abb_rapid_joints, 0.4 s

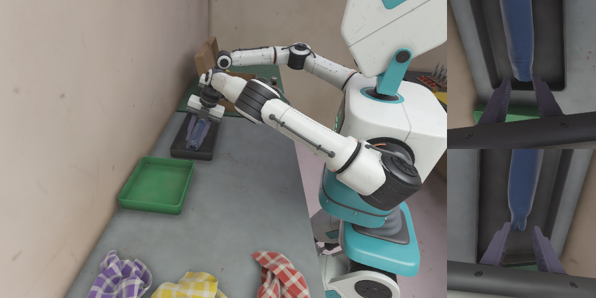R joints 103 26 -111 56 104 -66 -79, 684 -224 77, 30 8 -95, 91 27 31, 40. L joints 108 -7 -120 53 -74 72 -18, 620 -7 77, 30 10 -95, -91 -27 -31, 40. Torso joints 268. Base. Camera 217 713 624, 29 -76 -58, -92 -39 4
T_ROB_R: MoveAbsJ [102.8,26.1,-111.3,55.8,104.3,-66.2,-79.0], vmax, fine, tool0;
T_ROB_R: g_MoveTo 40.2;
T_ROB_L: MoveAbsJ [107.8,-6.8,-119.7,52.6,-73.7,71.7,-17.9], vmax, fine, tool0;
T_ROB_L: g_MoveTo 39.7;
Set_torso [268.0];
Set_base [0.0,0.0,0.0];

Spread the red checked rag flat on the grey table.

T_ROB_R: MoveAbsJ [107.1,29.4,-111.1,62.7,104.2,-70.4,-72.3], vmax, fine, tool0;
T_ROB_R: g_MoveTo 43.2;
T_ROB_L: MoveAbsJ [114.1,-0.8,-119.2,63.7,-70.7,72.7,-18.8], vmax, fine, tool0;
T_ROB_L: g_MoveTo 42.7;
